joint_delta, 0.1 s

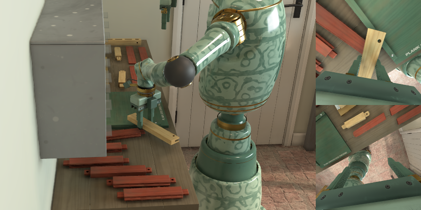R joints 102 63 -78 135 -120 124 -149, 334 -241 285, 0 0 -100, 0 -100 0, 110. L joints 78 68 -103 128 89 -84 51, 331 283 51, 0 -1 -100, -63 -78 1, 39. Torso joints 343. Base. Camera 102 1762 867, 11 -89 -44, -99 -14 4

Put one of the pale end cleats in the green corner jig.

R500501500500500499499500 L511426513446530484681489 B500500500
